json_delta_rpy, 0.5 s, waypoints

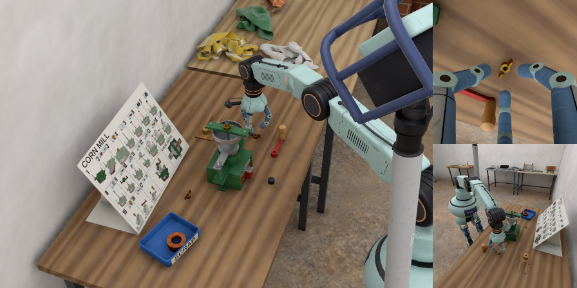R 672 -119 858, 0 0 -100, 42 -91 0, 41, tips 0 -29 146, 24 14 147, -25 15 147. Base. Camera -318 901 2075, 56 -48 -67, -68 -73 -6

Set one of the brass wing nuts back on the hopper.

{"arm": {"position": {"x": -3.3, "y": -3.5, "z": -44.5}, "rotation": {"roll": 0.0, "pitch": -0.1, "yaw": -4.3}, "index": {"index_x": 0.3, "index_y": 0.2, "index_z": 0.1}, "middle": {"middle_x": 0.4, "middle_y": -0.4, "middle_z": 0.3}}}
